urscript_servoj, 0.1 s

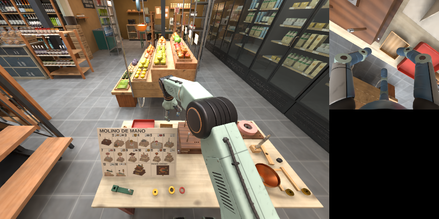R joints -18 43 55 -11 74 -70, 599 163 186, 1 -14 -99, -2 99 -14, 66, tips 0 -41 146, 35 20 147, -35 21 147. Torso joints 222. Base. Head 0 41. Camera 59 210 717, 75 0 -66, 0 -100 0
servoj([-0.3169, 0.7493, 0.9627, -0.1943, 1.2981, -1.2253])
rq_move(137)
set_thumb([0.000, -0.041, 0.146])
set_index([0.035, 0.020, 0.147])
set_middle([-0.035, 0.021, 0.147])
set_torso([0.222])
set_base([0.000, 0.000, 0.0000])
set_head([-0.0014, 0.7221])

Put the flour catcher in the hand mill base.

servoj([-0.3586, 0.8427, 0.9001, -0.1884, 1.2835, -1.1558])
rq_move(136)
set_index([0.035, 0.021, 0.146])
